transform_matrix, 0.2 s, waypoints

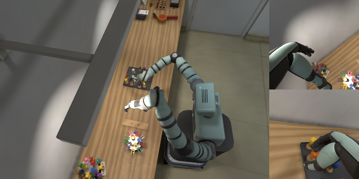R 603 -378 104, 28 25 -93, 66 -75 0, 37, tips 13 15 104, 18 64 105, 3 64 105. L 486 111 641, 0 0 -100, -100 0 0, 81, tips 13 10 103, 18 -89 104, 3 -90 105. Base. Camera 405 470 1498, 11 -49 -87, -99 -11 -6
right matrix: 0.702 0.656 0.277 0.603 0.608 -0.755 0.247 -0.378 0.371 -0.005 -0.928 0.104; gripper: 0.037; thumb: 0.013 0.015 0.104; index: 0.018 0.064 0.105; middle: 0.003 0.064 0.105
left matrix: 0.000 -1.000 0.001 0.486 -1.000 0.000 0.001 0.111 -0.001 -0.001 -1.000 0.641; gripper: 0.081; thumb: 0.013 0.010 0.103; index: 0.018 -0.089 0.104; middle: 0.003 -0.090 0.105
base: 0.000 0.000 0.000

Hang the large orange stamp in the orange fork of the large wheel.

right matrix: 0.725 0.623 0.295 0.610 0.577 -0.783 0.234 -0.415 0.376 0.001 -0.927 0.101; thumb: 0.012 0.015 0.104
left matrix: 0.000 -1.000 0.000 0.487 -1.000 0.000 0.002 0.111 -0.002 0.000 -1.000 0.641
